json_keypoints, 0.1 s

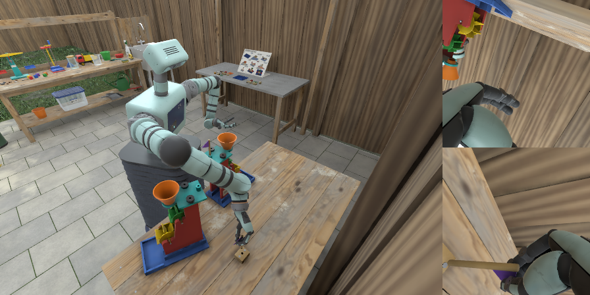R 518 -425 142, -32 -39 -87, 78 -62 -1, 0, tips 13 33 104, 20 43 105, 5 43 105. L 317 397 170, 88 31 37, -34 94 1, 75, tips 13 4 104, 20 -83 106, 5 -83 106. Base. Camera 584 -834 867, -23 78 -59, 96 26 -3
{"right": {"points": [555.6, -378.6, 246.0, 510.0, -418.8, 142.1, 525.6, -431.3, 142.0], "thumb": [12.5, 33.3, 104.2], "index": [20.2, 42.6, 105.4], "middle": [5.1, 43.2, 105.0]}, "left": {"points": [212.0, 359.5, 125.5, 301.0, 441.4, 170.6, 333.1, 352.0, 169.6], "thumb": [12.6, 4.5, 104.4], "index": [20.3, -82.8, 105.5], "middle": [5.1, -83.3, 105.6]}, "base": [0.0, 0.0, 0.000]}

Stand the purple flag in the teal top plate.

{"right": {"points": [557.4, -383.1, 258.8, 511.4, -419.1, 153.5, 526.6, -432.1, 153.2], "thumb": [14.6, 44.6, 100.1], "index": [18.3, 36.4, 102.9], "middle": [4.7, 38.3, 102.4]}, "left": {"points": [212.0, 359.5, 125.5, 301.0, 441.3, 170.7, 333.0, 352.2, 169.7], "thumb": [12.7, 4.3, 104.5], "middle": [5.1, -83.9, 105.6]}}
